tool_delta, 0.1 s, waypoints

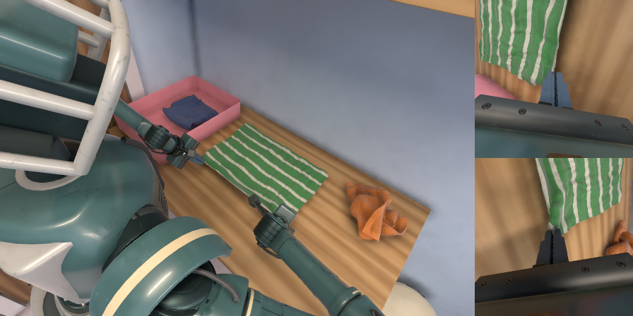R 143 675 383, 29 79 54, 56 -60 57, 2. L -124 682 636, 52 80 29, -57 58 -57, 2. Base. Camera 1475, 1 72 69, 100 -2 0

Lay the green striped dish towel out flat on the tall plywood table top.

R501490496500500500499 L501511497500500500498 B500500500
